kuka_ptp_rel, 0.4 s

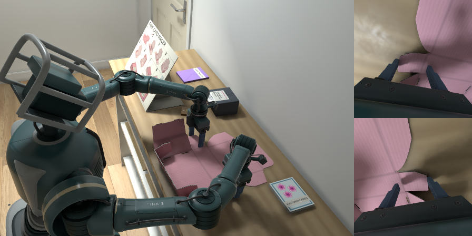R joints 91 24 -95 63 -82 86 -141, 574 -145 28, -5 7 -100, 0 -100 -7, 72. L joints 89 22 -90 63 -86 89 -138, 573 131 29, -5 -6 -100, 1 -100 6, 72. Torso joints 331. Base. Camera 19 -806 989, 35 70 -62, 91 -42 4

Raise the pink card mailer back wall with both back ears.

R: PTP_REL {A1 2.52, A2 -1.99, A3 -0.07, A4 -1.28, A5 1.81, A6 1.85, A7 0.85}
R: GRIP(69.9)
L: PTP_REL {A1 1.95, A2 -2.02, A3 1.05, A4 -1.35, A5 0.83, A6 2.35, A7 0.92}
L: GRIP(69.6)
